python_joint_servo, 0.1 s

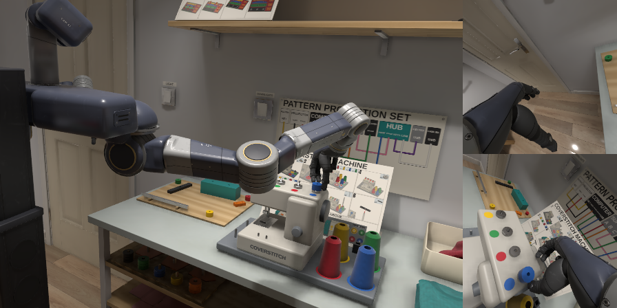R joints 78 92 -64 40 105 -92 -64, 448 -612 249, 0 0 -100, 87 49 0, 48, tips 15 11 125, 23 74 125, 6 74 125, -10 40 66, -21 40 59. L joints 58 95 -72 109 -116 99 -104, 488 269 252, 0 0 -100, -86 -50 0, 96, tips 15 12 123, 21 -106 124, 4 -106 125, -13 -107 122, -28 -104 102. Torso joints 540. Base. Camera -582 -720 579, 90 35 -25, 37 -93 6
right.servo_j([1.359, 1.601, -1.118, 0.692, 1.834, -1.613, -1.114])
right.gripper.move(0.048)
right.move_thumb(0.015, 0.011, 0.125)
right.move_index(0.023, 0.074, 0.125)
right.move_middle(0.006, 0.074, 0.125)
right.move_ring(-0.010, 0.040, 0.066)
right.move_little(-0.021, 0.040, 0.059)
left.servo_j([1.005, 1.666, -1.249, 1.902, -2.022, 1.722, -1.816])
left.gripper.move(0.096)
left.move_thumb(0.015, 0.012, 0.123)
left.move_index(0.021, -0.106, 0.124)
left.move_middle(0.004, -0.106, 0.125)
left.move_ring(-0.013, -0.107, 0.122)
left.move_little(-0.028, -0.104, 0.102)
torso.move(0.540)
base.move(0.000, 0.000, 0.000)

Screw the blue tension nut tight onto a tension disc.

right.servo_j([1.373, 1.597, -1.123, 0.701, 1.840, -1.613, -1.116])
right.gripper.move(0.040)
right.move_thumb(0.020, 0.020, 0.124)
right.move_ring(-0.010, 0.040, 0.065)
left.servo_j([1.008, 1.661, -1.254, 1.905, -2.026, 1.718, -1.815])
torso.move(0.542)
